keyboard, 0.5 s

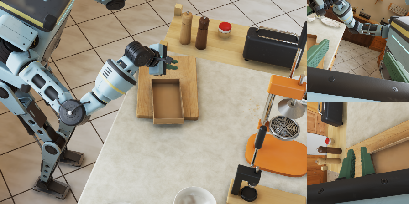R 131 1350 1420, 67 62 41, 0 56 -83, 13. L -44 1267 1761, -30 7 -95, -95 -14 29, 110. Camera 1566, 3 74 67, 100 -4 0

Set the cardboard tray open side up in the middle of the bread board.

R> a21 f29 s74 k17 q5 j9 z15
